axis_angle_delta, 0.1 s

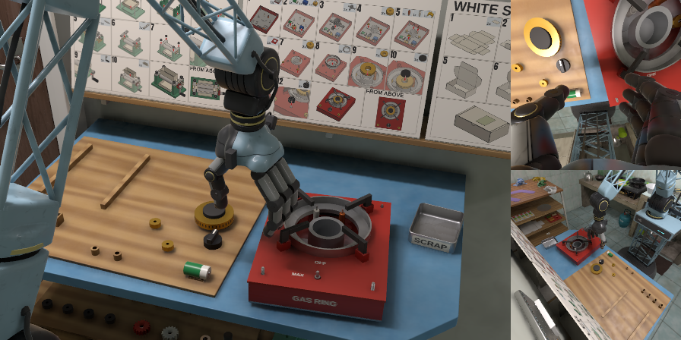R 630 -78 146, -1 -1 -100, -14 -99 1, 97, tips 0 -60 176, 30 58 178, 0 60 179, -30 58 178. Camera -262 -446 857, 78 31 -55, 37 -93 0

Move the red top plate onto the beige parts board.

position: -0.9 -5.5 0.1; rotation: -0.04 0.00 -1.00 26.8; gripper: 11.8; thumb: 0.0 -1.1 0.0; index: 0.0 1.0 0.0; middle: 0.0 1.0 0.0; ring: 0.0 1.0 0.0
